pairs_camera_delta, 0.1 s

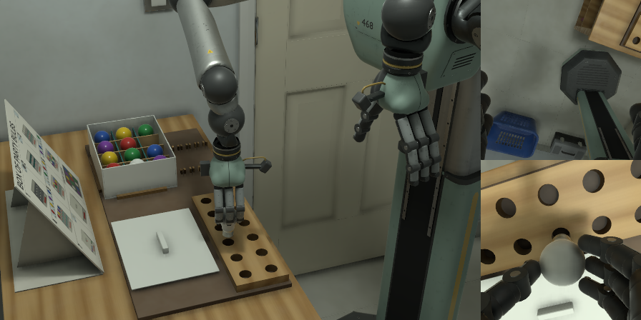R -29 115 1565, 0 86 50, 13 50 -86, 39, tips 0 -27 145, 23 24 146, 0 30 147, -23 24 146. L 246 -13 1140, 0 86 51, -55 -42 72, 126, tips 0 76 145, 23 -74 147, 0 -74 147, -23 -74 147. Base. Camera 1014, 0 -86 -51

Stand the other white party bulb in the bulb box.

R: position x=-4 y=-43 z=-16 rotation rx=+0.1 ry=-1.1 rz=-0.7 grip=-15 thumb thumb_x=+0 thumb_y=+5 thumb_z=-1 index index_x=+0 index_y=+0 index_z=+0 middle middle_x=+0 middle_y=-8 middle_z=-1 ring ring_x=+0 ring_y=+0 ring_z=+0 | L: position x=+0 y=+0 z=+0 | base forward=+0 left=+0 turn_left=+0.0
